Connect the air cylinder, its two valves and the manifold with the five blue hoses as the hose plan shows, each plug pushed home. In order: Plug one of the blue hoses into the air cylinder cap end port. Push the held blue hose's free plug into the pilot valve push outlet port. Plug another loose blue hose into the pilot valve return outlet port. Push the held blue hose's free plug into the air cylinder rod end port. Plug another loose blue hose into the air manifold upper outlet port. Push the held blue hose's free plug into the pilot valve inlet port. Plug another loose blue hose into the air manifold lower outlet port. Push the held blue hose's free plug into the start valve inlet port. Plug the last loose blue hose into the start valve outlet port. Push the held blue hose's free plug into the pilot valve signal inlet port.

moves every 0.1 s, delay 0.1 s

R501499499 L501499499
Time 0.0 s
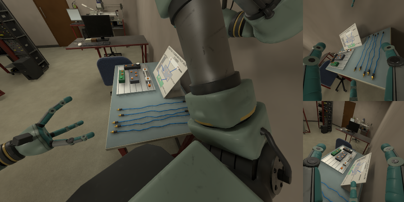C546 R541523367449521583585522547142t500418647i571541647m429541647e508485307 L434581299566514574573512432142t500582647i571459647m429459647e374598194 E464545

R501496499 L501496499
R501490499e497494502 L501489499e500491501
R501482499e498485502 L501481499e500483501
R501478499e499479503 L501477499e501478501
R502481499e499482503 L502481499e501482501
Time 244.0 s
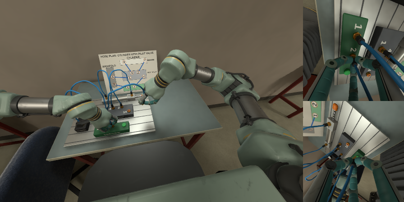C549 R491596329452587511521524405008t500489646i510506646m489507646e585570324 L445626313507597524422490562008t500513645i509496645m489494646e376550278 E490548

L501500500
L501499500
L501498500
L501497500
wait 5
L501498500t500491496i488506493m511507494
L501498499500500500500t500498499i498501499m502501499
L501493496t500501500i501499500m499499500
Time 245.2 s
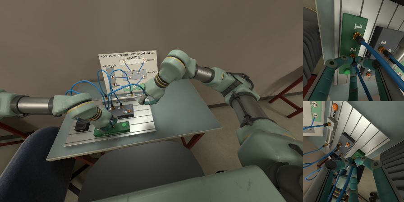C549 R491596329452587512521524405008t500489646i510506646m489507646e585570324 L445626313507597524422490562008t500513646i509496645m489493646e377550278 E490548

L499486491499500500500t500502500i502499500m498499500
L498474481495501499500t500503500i503498500m498499500
L495464472491501498500t500506499i507496500m495497499
L492455467488504497500t500514500i514491501m488493500
L487451468488506496500
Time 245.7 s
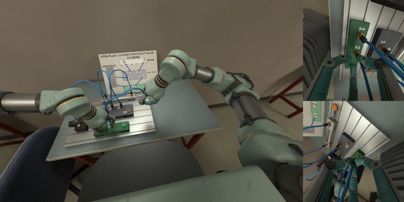C549 R491596329452587512521524405008t500489646i510506646m489507646e585570324 L444617307509598518423495563020t500520646i515493645m484491646e374546274 E490548

L481451477496510494500i509494501e477478457
R499500500 L476454486505512493500e472486446
R491503501499502497500 L473457494512514492500e472494440
R480507502497503494500 L472459497514515492500m499500500
R465511504495506489500 L472460499515515493500
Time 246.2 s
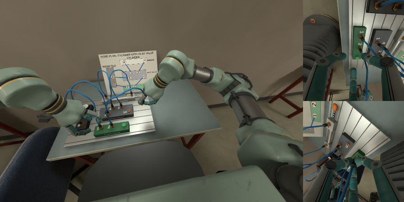C549 R489597329453588511520523405008t500489646i510506646m489507646e584570324 L435598299520596518434500575044t500530646i526485647m475485646e364538255 E490548

R455516506493508486500 L471461500516514493500
R449518507492509484500 L471461500516514493500
R450520508492509485500 L472461500516514492500
R458521510494507488500 L473460500516515492500
R470523512496505491500 L474461500516515493500
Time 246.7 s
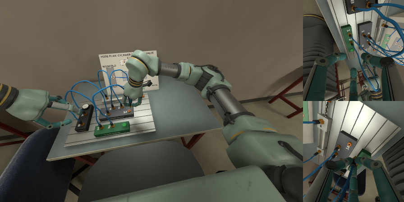C549 R471605332473596505513509401008t500489646i510506646m489506646e558565330 L424581300536587533451488586044t500530646i526485647m474485646e358543230 E490548

R483524514 L474460500516515493500
R492523514500501498500 L474461500516514493500
R497520512 L473461500516514492500
R499515509 L474462500516514493500
R500509505 L477466500514512494500
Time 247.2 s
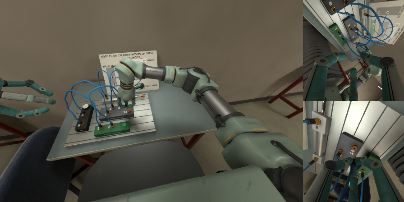C549 R464615338480598504510506401008t500489646i510506646m489507646e546567330 L412564301554573543467471590044t500530646i526485647m474485646e356548216 E490548

L482473500511510495500
L490483499507506497500
L496492499
hold
hold
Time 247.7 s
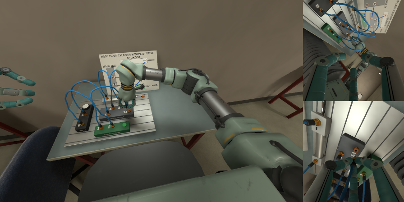C549 R464617339480598504510506401008t500489646i510506646m489507646e546569330 L406555301562564545476461589044t500530646i526485647m474485646e357549213 E490548

hold
R501499499t499515491i484488489m517487488
hold
R502500500
R504502501
R505503502
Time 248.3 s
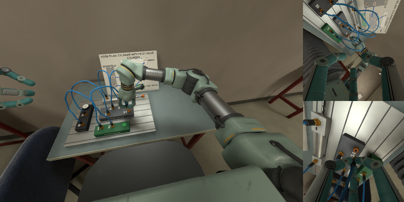C549 R464618339480598504510506401008t500489646i510506646m489506646e546569330 L406556301562564545475461589044t500530646i526485647m474485646e357549213 E490548

R505504502
R505504502
R505504502
R504504502 L501498499
R504504501
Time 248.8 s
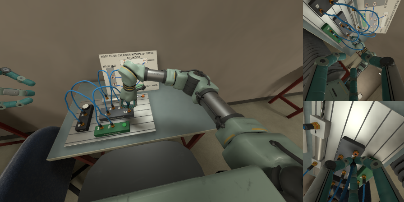C549 R466620341480598504510506401008t500489646i510506646m489506646e547570329 L406556301562564545475461589044t500530646i526485647m474485646e357549213 E490548

R502504500
R500505499
R498505498
R498505497
R499504498
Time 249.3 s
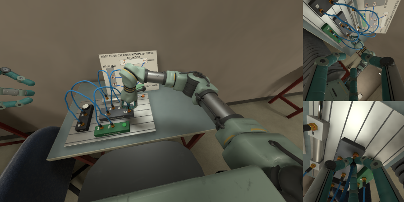C549 R466623341480598504510506401008t500489646i510506646m489506646e547572329 L406555301562564545475461589044t500530646i526485647m474485646e357549213 E490548

R500505498
R501505499
R501507499
R501508499
R501508499
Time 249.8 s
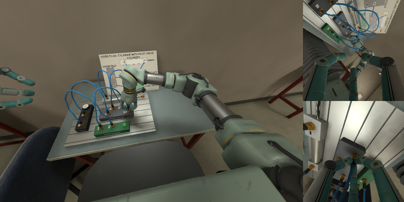C549 R465625341479598504510506401008t500489646i510505645m489506646e547573329 L406555301562564545475461589044t500530646i526485647m474485646e356549213 E490548

R501509499
R501511499t499516491i484490489m516486488
R501512499
R501512500
Ri482490489m518490488
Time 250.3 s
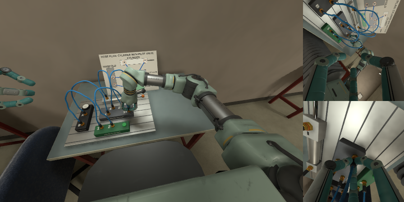C549 R465626341479598504510506401007t500489646i510505645m489506645e547574329 L406555301562564545475461589044t500530646i526485647m474485646e356549214 E490548

hold
R500499500
hold
hold
R501500499
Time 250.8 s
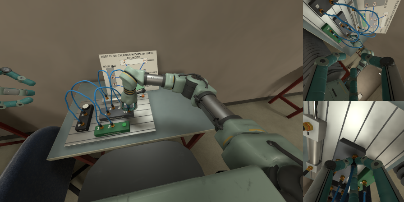C549 R465626341480598504510506401007t500490645i511506645m490508645e547574329 L406556301562564545475462589044t500530646i526485647m474485646e356549213 E490548

hold
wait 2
R501498499
R501497499
R501496499
hold
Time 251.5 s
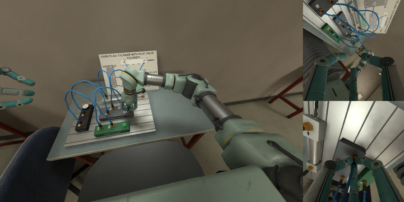C549 R465626341480598504510506401008t500490645i511506645m490508645e547574329 L406555301562564545475461589044t500530646i526485647m474485646e357549213 E490548

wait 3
R501499499t500507497i490494495m509494495
Rt500501500i499500500m501500500
R505494497t500499500i501501500m499501500
R509486495t500498499i502501499m498501499 L499499500501499499500
R518474491t500497499i503502499m497501499 L485499505503495496500
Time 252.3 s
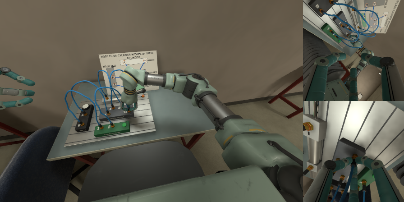C549 R466625340479598504510506401012t500487647i512507646m487509646e547574329 L406555301562564545475461589044t500530646i526485647m474485646e357549213 E490548

R528464487t500491499i507504500m494503499 L473499509505491493500
R537457484t500483500i513507501m487506500 L475499508505492494500
R542455482500499501500t500486501m489505501 L486499504
R547457483501499501500 L496499501
R551460484501498501500
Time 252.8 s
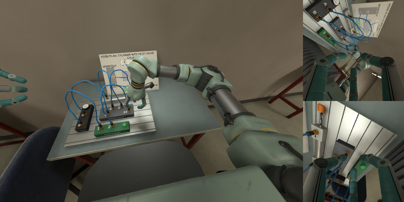C549 R479609335479598505510507401040t500471646i524514646m476514646e559565331 L398555304562557554465459584044t500530646i526485647m474485646e357552209 E490548

R554462484502497501500
R555462484502496501500
R555463484503496501500
R553464485502497501500
R546469487502497501500
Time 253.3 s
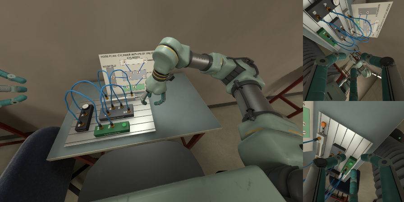C549 R501593329476597507515511402043t500470647i526515646m474515646e581556327 L398556304562557554465459584044t500530646i526485647m474485646e357552209 E490548

R537475489501498501500
R523485493
hold
R504497499
hold
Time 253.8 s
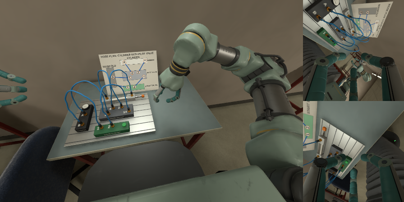C549 R513586326475596508517513402043t500470647i526515646m474515646e594551322 L397555304562557554465459584044t500530646i526485647m474485646e356552209 E490548

hold
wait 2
L502498499
R502499499 L503498499
hold
L503498499
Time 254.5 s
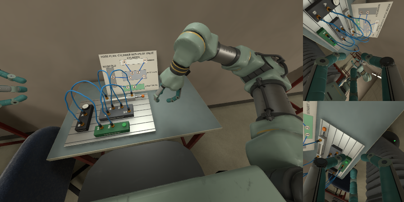C549 R513585326475597508517512402043t500470647i526515646m474515646e594550322 L398555304562557554465459584044t500530646i526485647m474485646e357552209 E490548

hold
hold
hold
hold
hold
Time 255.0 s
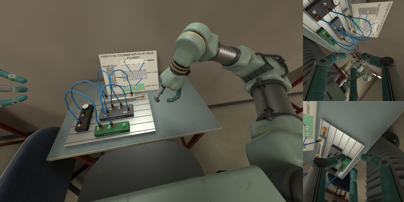C549 R513585326475597508517512402043t500470647i526515646m474515646e595550322 L398555304562557554465459584044t500530646i526485647m474485646e357552209 E490548

hold
hold
hold
hold
hold
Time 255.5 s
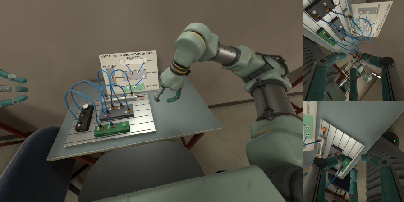C549 R513585326475597508517512402043t500470647i526515646m474515646e595550322 L398555304562557554465459584044t500530646i526485647m474485646e357552209 E490548

done
